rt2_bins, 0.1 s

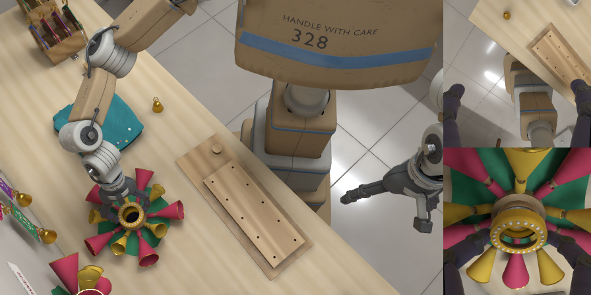R 365 -457 57, 24 14 -96, -50 86 0, 62, tips 0 -38 145, 0 40 146. L 400 91 426, 0 0 -100, 0 -100 0, 126, tips 0 75 146, 0 -74 147. Base. Camera 658 -201 1130, -43 -2 -90, -9 100 2

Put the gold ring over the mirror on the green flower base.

0 128 129 127 128 128 128 161 128 128 128 128 128 128 128 128 128 128 128 128 0 128 128 128 128 128 128 128 128 128
